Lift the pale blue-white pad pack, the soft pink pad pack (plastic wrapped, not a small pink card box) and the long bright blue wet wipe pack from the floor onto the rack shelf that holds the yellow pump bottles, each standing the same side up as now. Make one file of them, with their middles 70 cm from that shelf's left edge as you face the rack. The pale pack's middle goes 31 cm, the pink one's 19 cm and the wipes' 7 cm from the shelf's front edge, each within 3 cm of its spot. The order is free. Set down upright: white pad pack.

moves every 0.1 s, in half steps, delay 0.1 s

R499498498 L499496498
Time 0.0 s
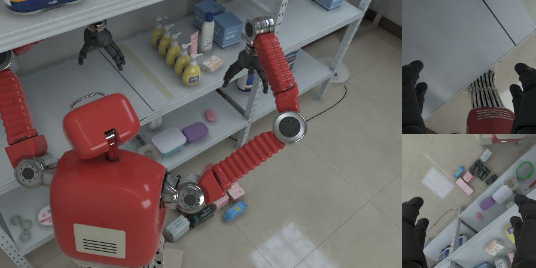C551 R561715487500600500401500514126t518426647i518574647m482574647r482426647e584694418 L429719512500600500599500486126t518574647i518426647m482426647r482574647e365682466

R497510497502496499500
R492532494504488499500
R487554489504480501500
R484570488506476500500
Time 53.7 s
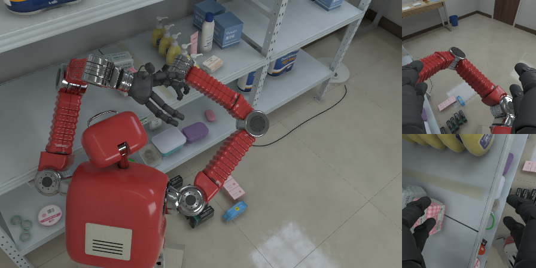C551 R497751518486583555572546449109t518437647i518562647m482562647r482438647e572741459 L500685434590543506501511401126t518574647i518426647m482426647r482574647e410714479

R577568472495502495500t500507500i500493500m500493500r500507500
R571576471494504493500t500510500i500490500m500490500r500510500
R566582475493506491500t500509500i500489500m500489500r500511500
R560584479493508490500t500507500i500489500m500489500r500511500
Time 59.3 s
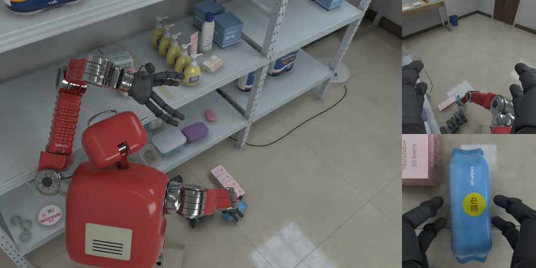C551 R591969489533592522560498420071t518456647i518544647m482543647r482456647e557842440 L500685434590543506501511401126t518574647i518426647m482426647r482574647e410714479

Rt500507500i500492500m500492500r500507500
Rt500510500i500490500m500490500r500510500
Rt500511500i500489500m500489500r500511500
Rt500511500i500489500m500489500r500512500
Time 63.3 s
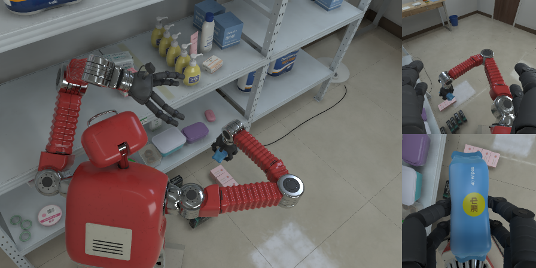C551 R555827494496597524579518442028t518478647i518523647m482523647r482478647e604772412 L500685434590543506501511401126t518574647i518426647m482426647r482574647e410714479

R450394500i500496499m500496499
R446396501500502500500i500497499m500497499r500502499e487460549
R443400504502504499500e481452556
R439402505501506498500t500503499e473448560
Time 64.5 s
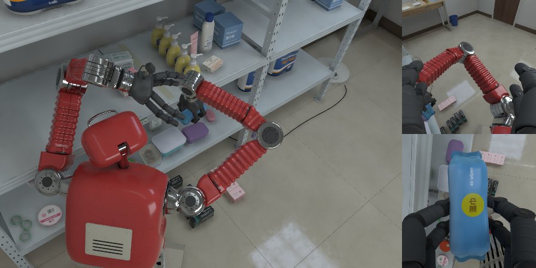C551 R513770501507596527573513433031t518477647i518524647m482524647r482477647e579739450 L500685434590543506501511401126t518574647i518426647m482426647r482574647e410714479

R402452528501510489500i500492498m500492498r500507498
R398460529501510487500m500493498r500505499
R392468531501512487500t501503499i500495499m500495499e375454542
R393480533501512487500i500496499m500496499r500503499e371464535
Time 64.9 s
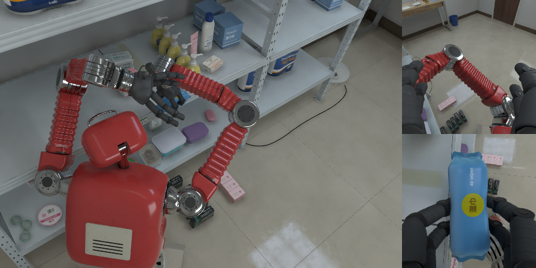C551 R493761507517595526569507428028t518479647i518523647m482523647r482479646e556727463 L500685434590543506501511401126t518574647i518426647m482426647r482574647e410714479

R391494535501512487500i500497499r500502499e364476533
R401514532501512487500t500503499m500497499
R422530524501510489500
R447540517502506493500t500502499r500502500
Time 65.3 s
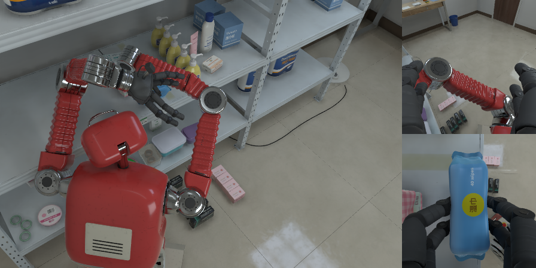C551 R471760514529593522562500422029t519478647i518524647m482523647r482478646e528722470 L500685434590543506501511401126t518574647i518426647m482426647r482574647e410714479

R468542511
R485538504502502499500i500497500
R494530500t500504499i500496499r500504499
R498520499t500505499i500494499m500495499r500505499
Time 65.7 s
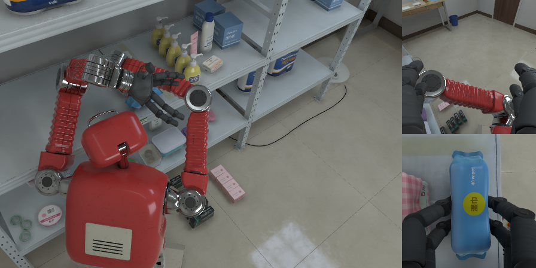C551 R463769517533592522560498420031t518477647i518524647m482524647r482477647e519726473 L500685434590543506501511401126t518574647i518426647m482426647r482574647e410714479

R499506498
Rt500504499i500495499
Rt500503499i500496499r500503499
Ri500497499m500497499
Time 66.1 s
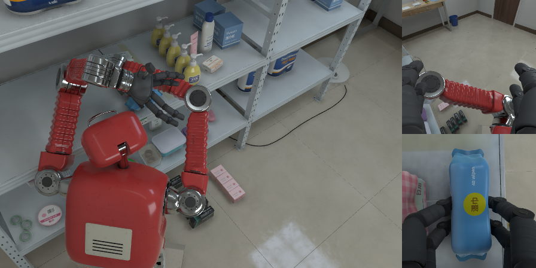C551 R463772517533592522559498420028t518478647i518523647m482523647r482478647e519727474 L500685434590543506501511401126t518574647i518426647m482426647r482574647e410714479

Rt500502499
hold
Rr500502499
Rt500502500i500498500m500497499r500501500
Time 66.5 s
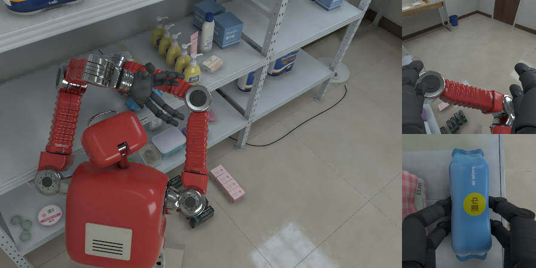C551 R463772517533592522559498420030t518478647i518524647m482524647r482478646e519727474 L500685434590543506501511401126t518574647i518426647m482426647r482574647e410714479

Rt500495500i500504500m500504500r500495501
Rt500485500i500514500m500514500r500486501
Rt500482500i500518500m500518500r500482500
Rt500486499r500485499
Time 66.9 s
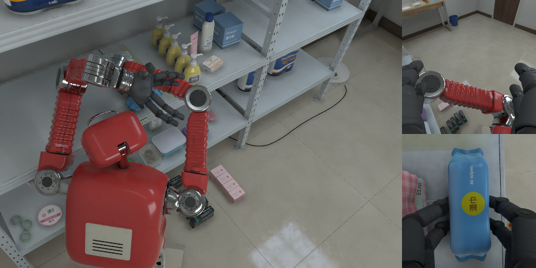C551 R463772517533592522559498420041t518471647i518529647m482529647r482472647e519727474 L500685434590543506501511401126t518574647i518426647m482426647r482574647e410714479

hold
hold
Rt500499500
R500492500
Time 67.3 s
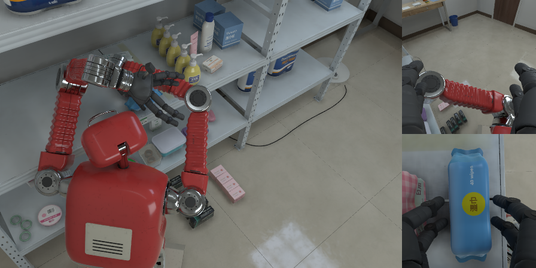C551 R463772517533592522559498420069t518457646i518542647m482542647r482458646e519727474 L500685434590543506501511401126t518574647i518426647m482426647r482574647e410714479

R502472499
R504448499
R508426498
R511418495499500498500
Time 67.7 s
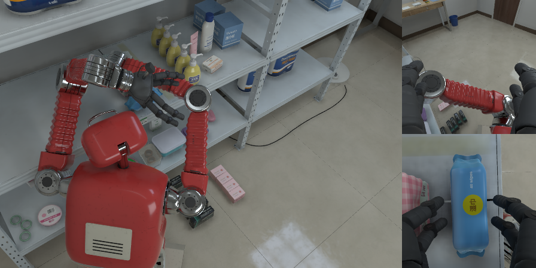C551 R463767517533592522559498420070t518457646i518543647m482543647r482457646e519725473 L500685434590543506501511401126t518574647i518426647m482426647r482574647e410714479

R514414492
R517420487e496464472
R518432484e501462468
R515452485e504470472
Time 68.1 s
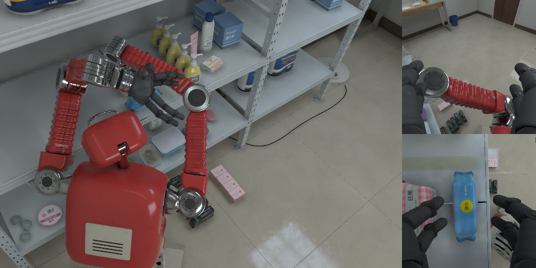C551 R466750516533592522560498420070t518457646i518543647m482543647r482457646e517718468 L500685434590543506501511401126t518574647i518426647m482426647r482574647e410714479

R508474491e502484485
Re502494493
hold
hold
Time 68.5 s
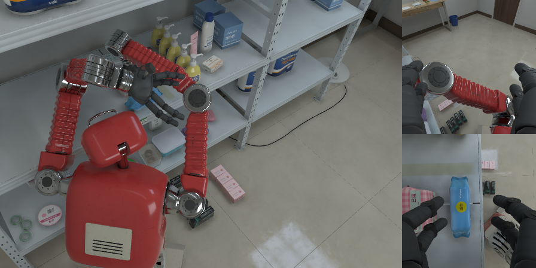C551 R468744514533592522559498420070t518457646i518543647m482543647r482457646e518714464 L500685434590543506501511401126t518574647i518426647m482426647r482574647e410714479

hold
hold
hold
hold
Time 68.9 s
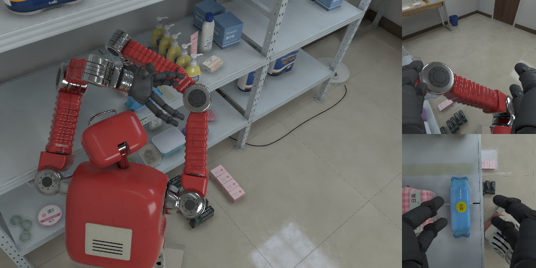C551 R468744514533592522559498420070t518457646i518543647m482543647r482457646e518714464 L500685434590543506501511401126t518574647i518426647m482426647r482574647e410714479

hold
hold
hold
hold
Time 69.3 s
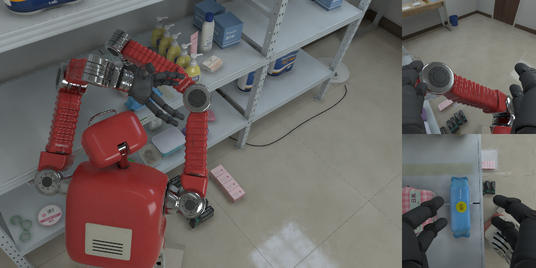C551 R468744514533592522559498420070t518457646i518543647m482543647r482457646e518714464 L500685434590543506501511401126t518574647i518426647m482426647r482574647e410714479

hold
hold
hold
hold
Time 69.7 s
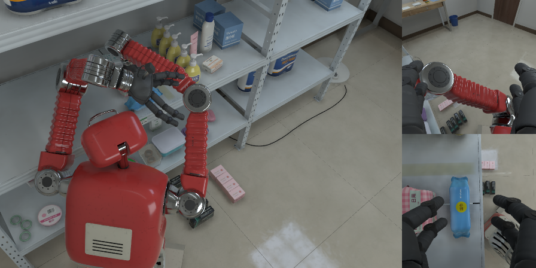C551 R468744514533592522559498420070t518457646i518543647m482543647r482457646e518714464 L500685434590543506501511401126t518574647i518426647m482426647r482574647e410714479

hold
hold
hold
hold
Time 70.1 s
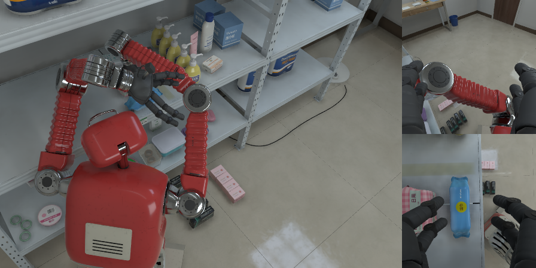C551 R468744514533592522559498420070t518457646i518543647m482543647r482457646e518714464 L500685434590543506501511401126t518574647i518426647m482426647r482574647e410714479

done
